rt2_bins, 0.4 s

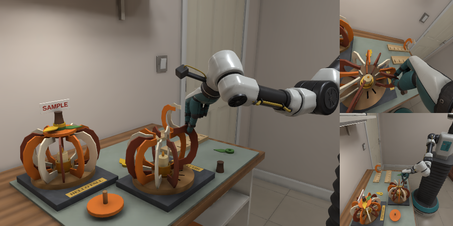R 610 -252 182, 17 -9 -98, -11 -99 8, 0, tips 15 37 124, 16 53 126, 6 44 65, -10 42 58, -22 41 53. Base. Camera 929 436 422, -34 -91 -25, -94 35 1

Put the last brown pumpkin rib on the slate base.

0 128 127 125 128 128 128 255 128 128 128 128 128 128 128 128 128 128 128 128 128 128 128 128 128 128
